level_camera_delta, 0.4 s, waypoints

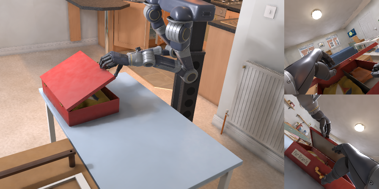R -145 650 1455, -47 58 -67, -33 -82 -47, 96, tips 15 -12 123, 21 106 124, 4 106 125, -13 107 122, -28 105 102. L -166 548 1304, -74 67 8, 67 71 22, 14, tips 15 -32 124, 21 -61 126, 4 -61 125, -12 -61 121, -27 -63 109. Base. Camera 776, 3 48 88, 100 -6 0

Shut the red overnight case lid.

R500500500500500500500t500500500i500500500m500499500r500500500l500499500 L509522505495503503499t500499501i500500500m500500500r500500500l500500500 B500500500
